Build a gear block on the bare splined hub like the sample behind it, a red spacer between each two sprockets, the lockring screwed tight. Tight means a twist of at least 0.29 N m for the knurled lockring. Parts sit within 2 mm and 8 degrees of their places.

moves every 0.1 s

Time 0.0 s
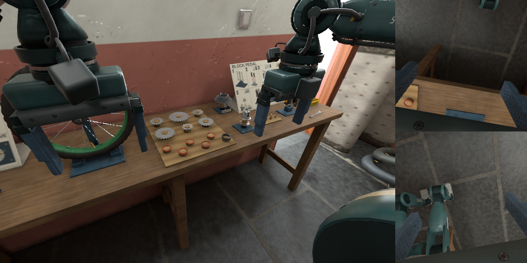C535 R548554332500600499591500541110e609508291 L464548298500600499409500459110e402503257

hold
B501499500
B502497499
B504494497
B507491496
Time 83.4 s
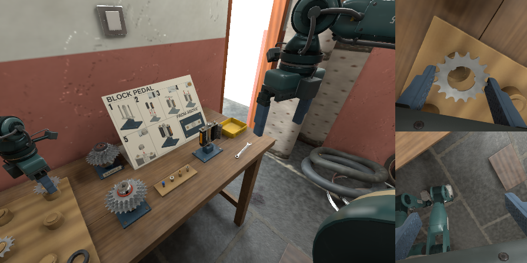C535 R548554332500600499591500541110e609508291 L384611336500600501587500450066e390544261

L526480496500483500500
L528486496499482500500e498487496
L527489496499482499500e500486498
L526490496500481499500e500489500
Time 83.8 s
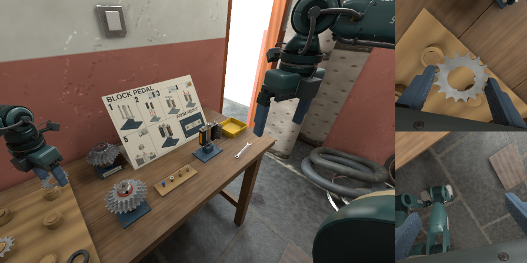C535 R548554332500600499591500541110e609508291 L395604334500600500597500474066e388538259

L525491496500481500500
L524492496500482500500
L524492496500482499500
L524492496500481499500
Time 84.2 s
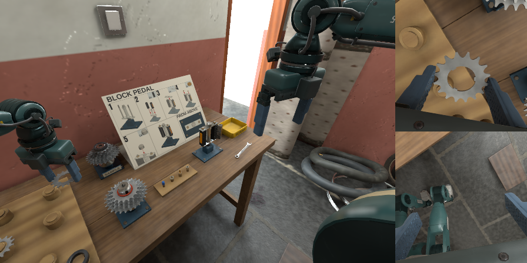C535 R548553332500600499591500541110e609508291 L406600332500600500600500503066e388534259

L524493497500481500500
L524494497500482500500
L523494496500482500500
L524495496500481499500
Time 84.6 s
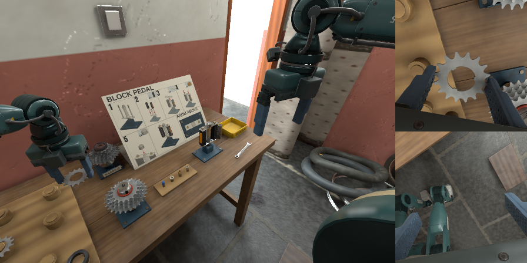C535 R548553332500600499591500541110e609508291 L416597330500600500595500530066e390531260

L525496496500481499500
L526497497500482500500
L526497496500482500500
L527498496500482500500
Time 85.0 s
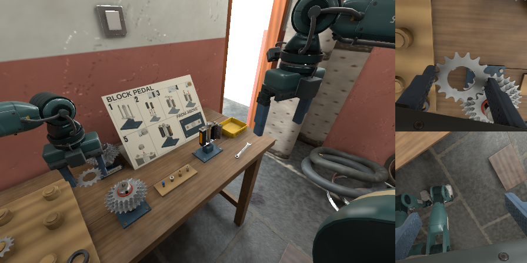C535 R548553332500600499591500541110e609508291 L427596329500600500583500556066e392529262

L529499496500481500500
L531500495500481500500
L532500495500482499500
L532502495500485499500
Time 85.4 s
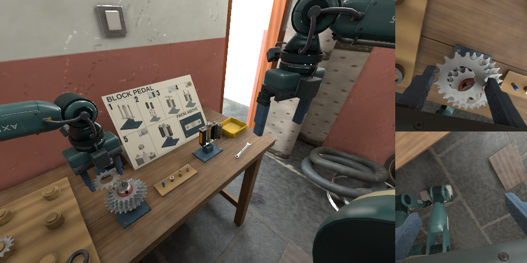C535 R548553332500600499591500541110e609508291 L439596327499600500567500574066e397528266

L529504496500488500500
L519508497500493500500
L508509499
L502506500
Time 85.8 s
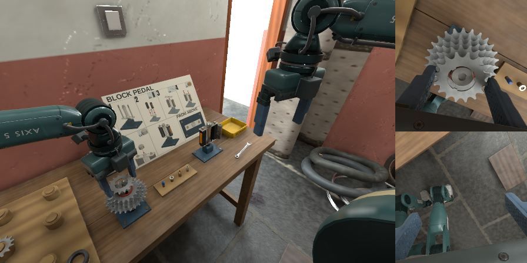C535 R548553332500600499591500541110e609508291 L449599325500600500555500583066e401528269

L500502500
hold
hold
L500501500
L501502500
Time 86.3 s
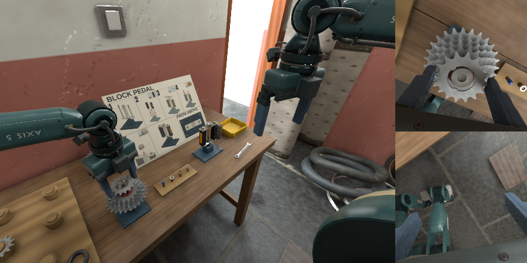C535 R548553332500600499591500541110e609508291 L449599325500600500555500583066e401529269

L501504500
L500505500
L500506500
L500506500
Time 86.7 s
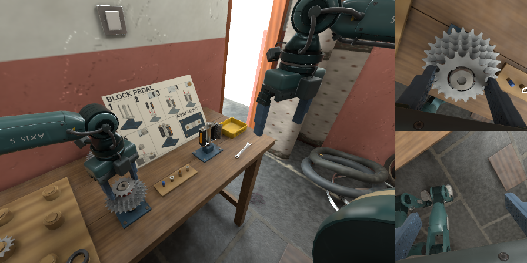C535 R548553332500600499591500541110e609508291 L450602325500600500555500583066e401530269

L500506500
L500505500
L500505500
L500506500
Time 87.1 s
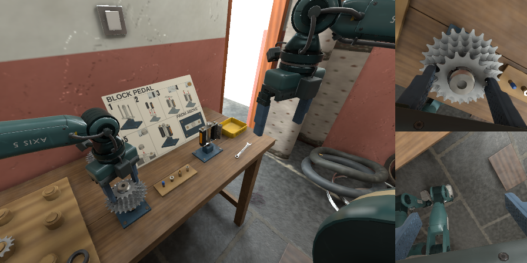C535 R548553332500600499591500541110e609508291 L450604325500600500555500583066e401531270

L500505500
hold
hold
hold
L500500500
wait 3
L500500500500500500512
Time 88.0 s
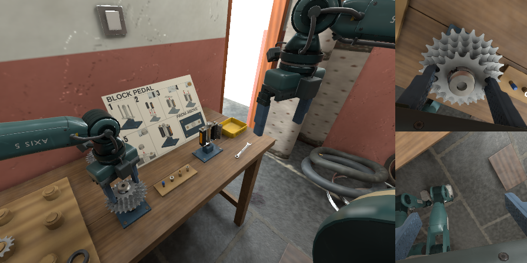C535 R548553332500600499591500541110e609508291 L450604325500600500555500583066e401531270

hold
hold
hold
L500497500
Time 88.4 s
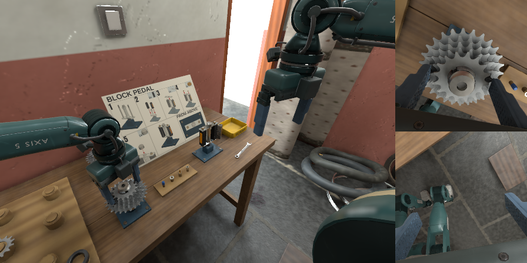C535 R548553332500600499591500541110e609508291 L450604325500600500555500583078e401531270

L500490500
L499482499500500500479
L497476497
L491476491
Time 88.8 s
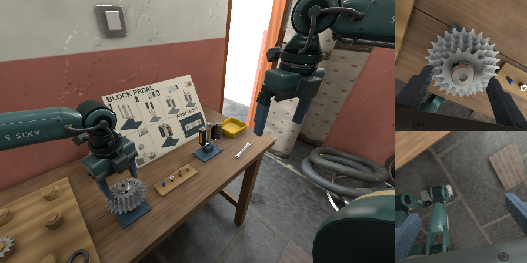C535 R548553332500600499591500541110e609508291 L449598325500600500555500583067e400528268

L479484480500501500500
L469494470500502500500
L463500465500503500500
L461503463500504500500
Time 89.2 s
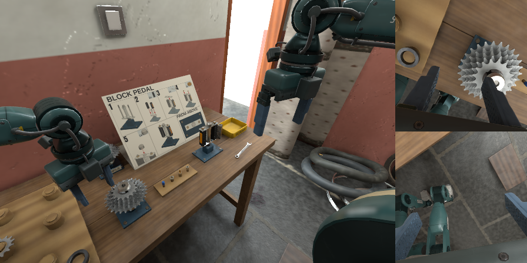C535 R548553332500600499591500541110e609508291 L437593313500600501558499582057e388525256

L462505462499504500500
L462508462499504500500
L461509463499504501500e476506455
L461510463499504501500e480505453
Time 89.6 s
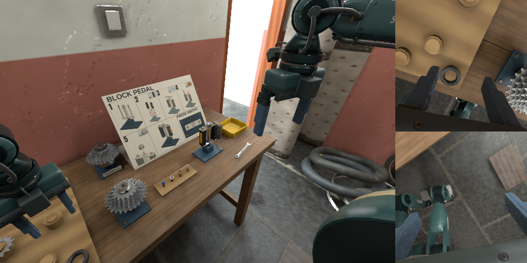C535 R548553332500600499591500541110e609508291 L420596297500600501563500578057e376528237

L462510463499505500500e483507451
L462510463500505500500
L461510463500504500500
L461511463499504500500
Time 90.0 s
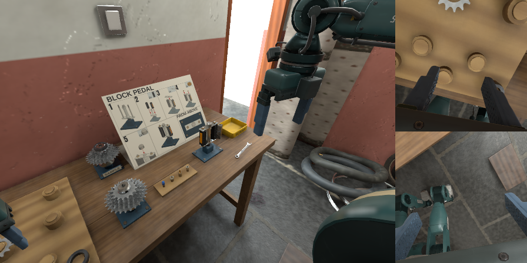C535 R548553332500600499591500541110e609508291 L403601281500600501568499573057e369533214

L462511463499504500500
L462510463499504501500
L462510463500504501500
L462511463500504500500
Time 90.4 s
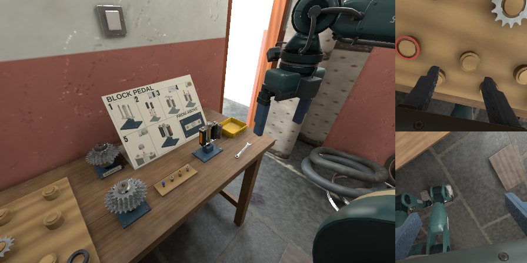C535 R548553332500600499591500541110e609508291 L386605265500600501572500569057e370540191

L464511465499503500500
L469513469499503501500
L478518478
L487520488
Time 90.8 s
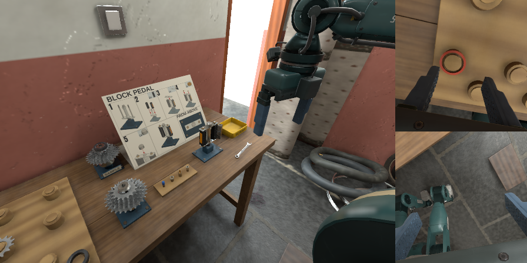C535 R548553332500600499591500541110e609508291 L374610252500600500575500566057e374544177

L494517495500500500500
L498511499
L500505500
hold
